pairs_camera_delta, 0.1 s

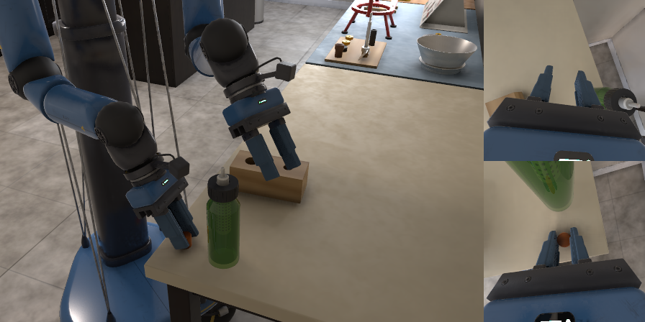R -100 132 809, 43 85 29, -43 48 -77, 23. L 64 9 753, 42 91 1, -74 35 -57, 40. Base. Camera 1427, 2 -84 -54

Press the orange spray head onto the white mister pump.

R: position x=+0 y=+0 z=+0 grip=-23 | L: position x=+0 y=+0 z=+0 | base forward=+0 left=+0 turn_left=+0.0
